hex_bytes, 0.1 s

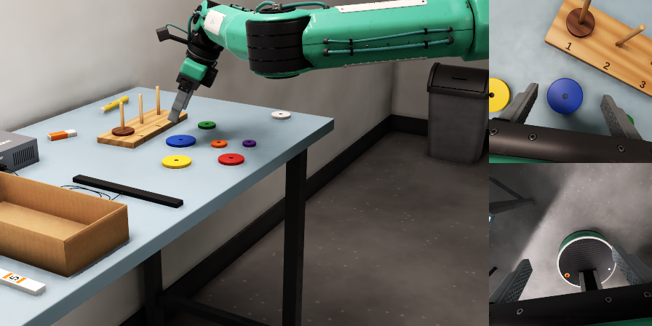R 509 193 1656, 0 100 0, 96 0 26, 110. L -141 435 1452, -40 92 5, 13 -1 99, 86. Camera 510, 0 36 93, 100 0 0

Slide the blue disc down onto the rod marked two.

8007FF8008008008000007F57F480580080080037D
